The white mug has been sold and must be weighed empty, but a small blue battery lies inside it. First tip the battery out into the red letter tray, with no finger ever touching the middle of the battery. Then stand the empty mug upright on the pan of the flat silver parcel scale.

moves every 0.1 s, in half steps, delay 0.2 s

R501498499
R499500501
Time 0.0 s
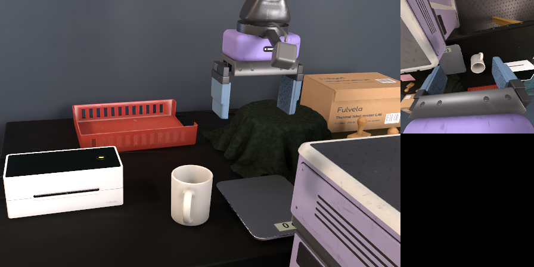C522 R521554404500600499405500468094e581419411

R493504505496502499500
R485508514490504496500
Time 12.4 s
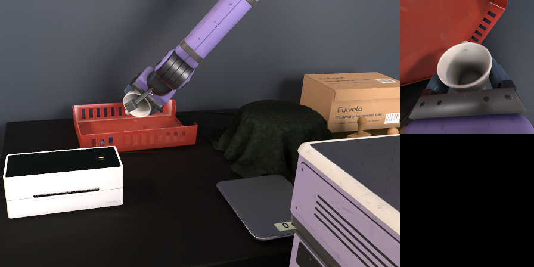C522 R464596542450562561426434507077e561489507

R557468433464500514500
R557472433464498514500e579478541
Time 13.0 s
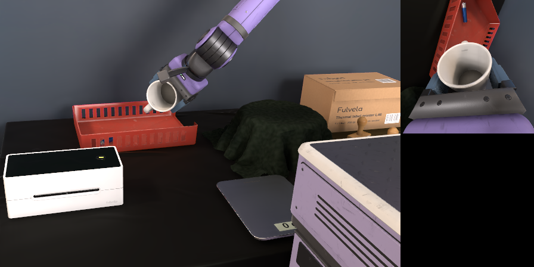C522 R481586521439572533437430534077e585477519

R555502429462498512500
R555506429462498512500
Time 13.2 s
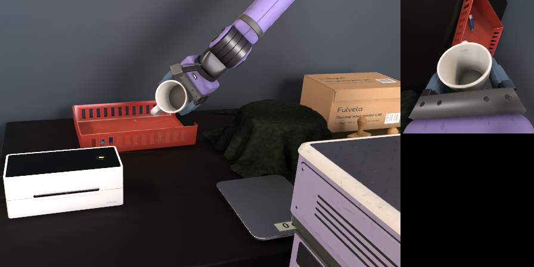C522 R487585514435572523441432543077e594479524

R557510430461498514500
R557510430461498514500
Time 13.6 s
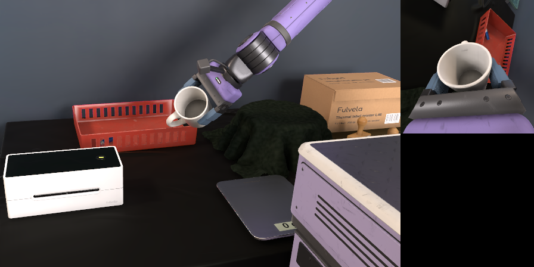C522 R499586500428570503445442560077e611490533

R554514430462496512500e588614522
R554514433462498512500e584610511
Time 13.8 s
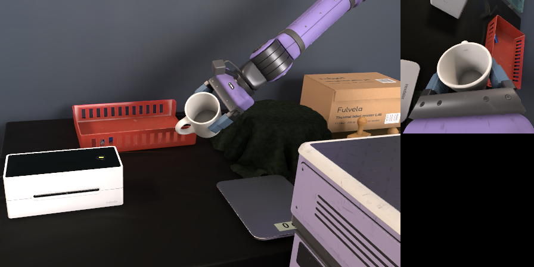C522 R505588493425566492448448568077e621500537

R555514431462496512500
R555512431462496512500
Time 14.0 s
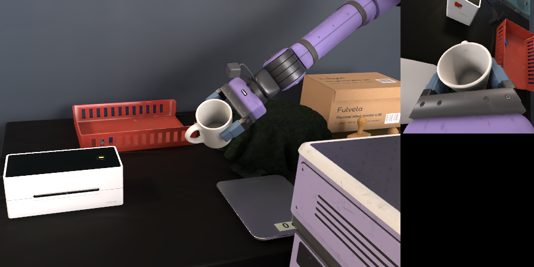C522 R511589486422561483449456574077e630512540

R554512433462496509500
R556512434462496507500
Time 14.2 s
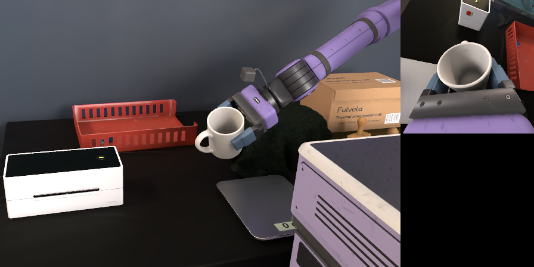C522 R517591479420554474450464579077e639524540

R557516436462498507500
R554518439463498505500
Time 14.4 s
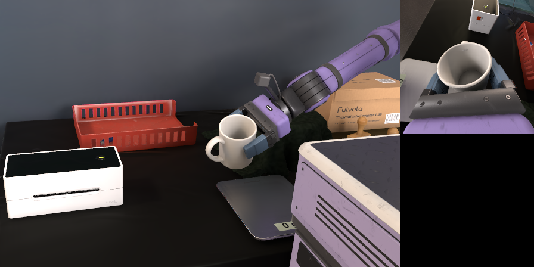C522 R523593472418547466450473582077e647535539

R545522449469498505500
R536526460476498503500
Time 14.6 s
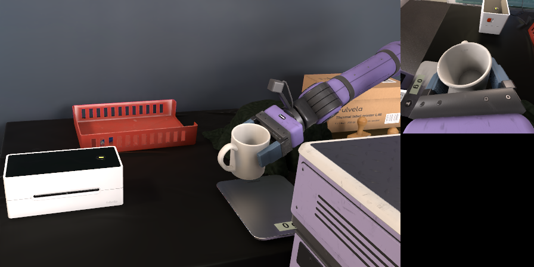C522 R529595465418539459450484585077e656546536

R523524475486498501500
R513524485492498501500
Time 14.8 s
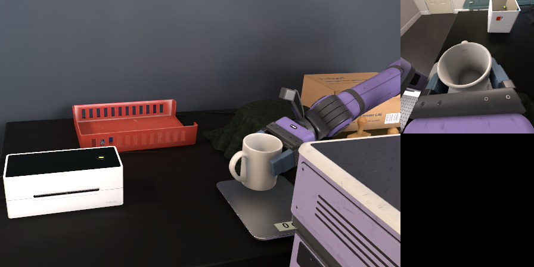C522 R534597459417532454449494586077e662554533

R507520493
R504512496
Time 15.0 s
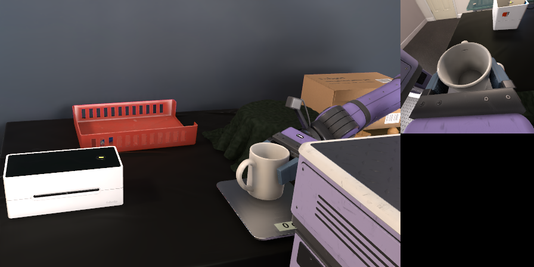C522 R537600457418529451449499586077e665559530

R500504497
hold
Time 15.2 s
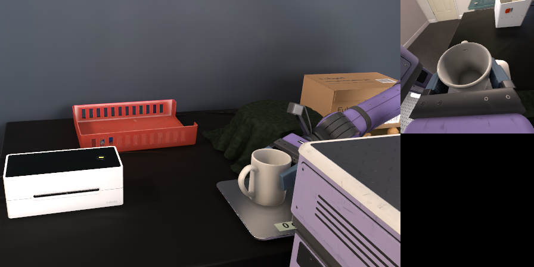C522 R538603456418528450448500586077e666561529

hold
hold
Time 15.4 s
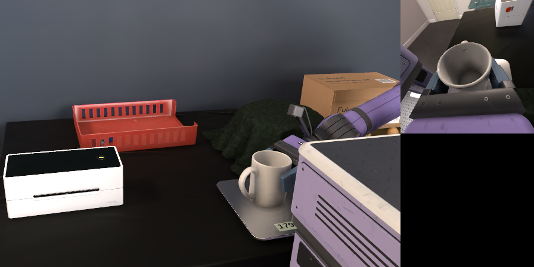C522 R538604456418528450448500586077e666561529

hold
R500500500499500501517
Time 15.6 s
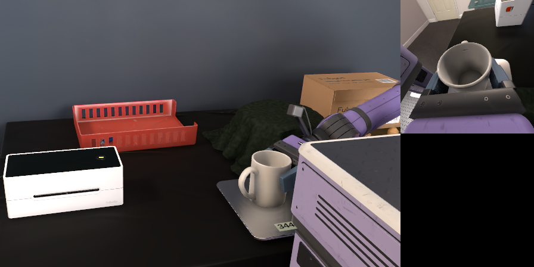C522 R538604456418528450448500586077e666561529

hold
R500500497
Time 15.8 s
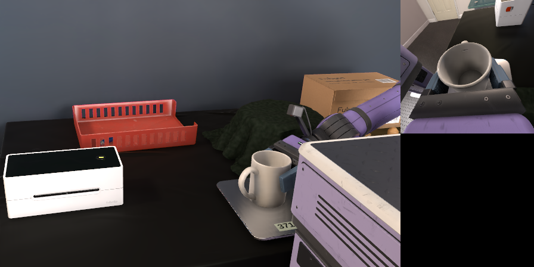C522 R538604456418528451448500586077e666561529

hold
R503496500
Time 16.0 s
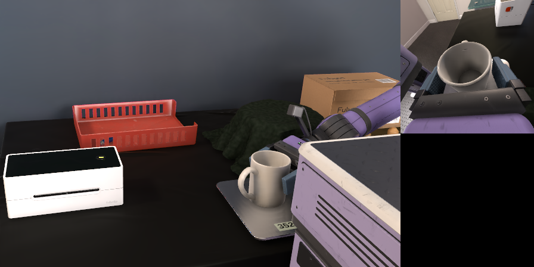C522 R538604456418527450448500586094e666561529

R509492505
R519482512
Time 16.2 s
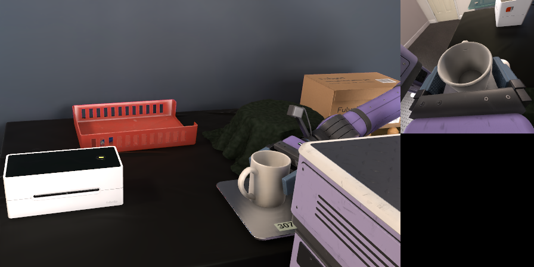C522 R538604456418527450448500586094e666562529

R531470517
R538454520
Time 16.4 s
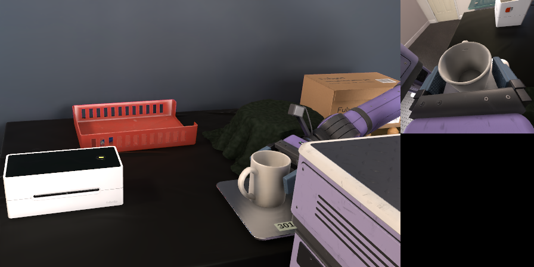C522 R539603456418527450448500586094e667560529

R541440523
R538434523
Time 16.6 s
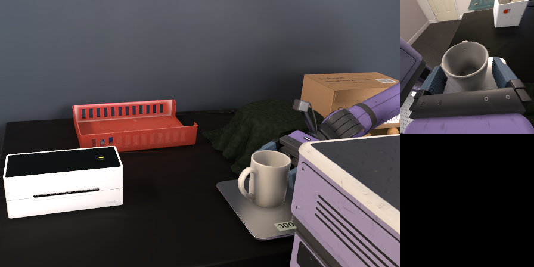C522 R542600458418527450448500586094e670556530

R531436519
R520450510
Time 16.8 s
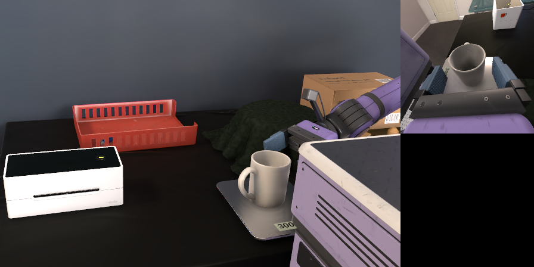C522 R546594461418527450448500586094e675548530

R512466505
R504484501
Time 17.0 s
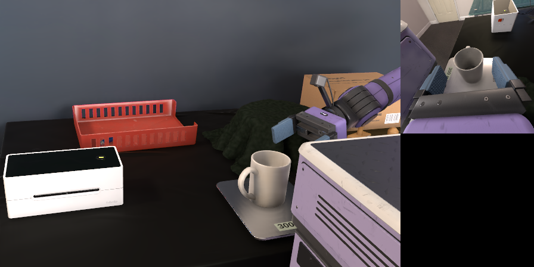C522 R550587463418528450448500586094e679539531

R501492499
hold
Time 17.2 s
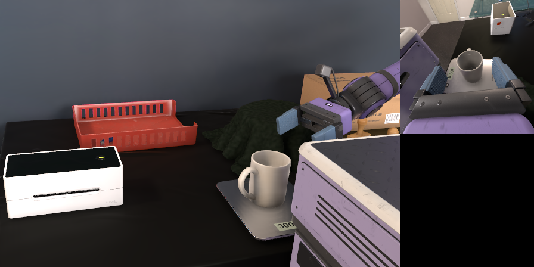C522 R552583464418527450448500586094e681535531

hold
hold
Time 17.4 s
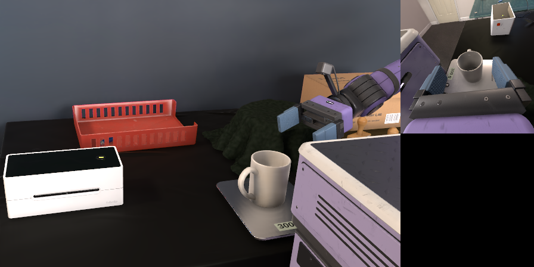C522 R552583464418527450448500586094e681534531

hold
hold
R497500497
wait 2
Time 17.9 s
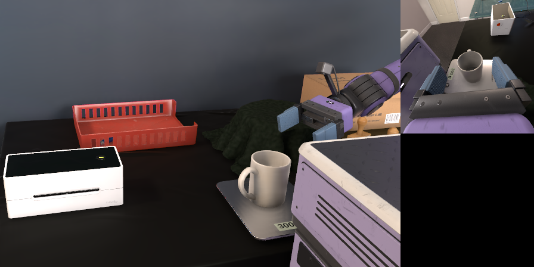C522 R552583464418527450448500586094e681534531

hold
hold
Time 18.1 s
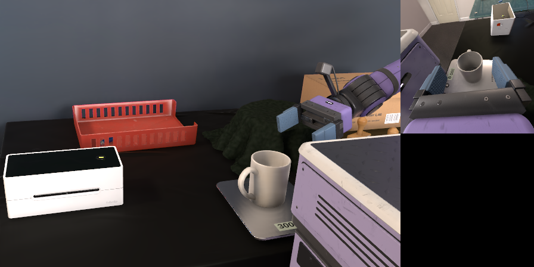C522 R552583464418527450448500586094e681534531

hold
hold
